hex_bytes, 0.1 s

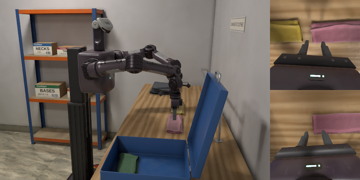R 245 562 1450, 1 100 0, 13 0 99, 45. L 288 565 1699, 0 100 0, -31 0 -95, 42. Base. Camera 674, 0 26 97, 100 0 0

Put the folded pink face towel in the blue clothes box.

7F58198207F880D83896881B7FE8128007FC78C9D9800800800
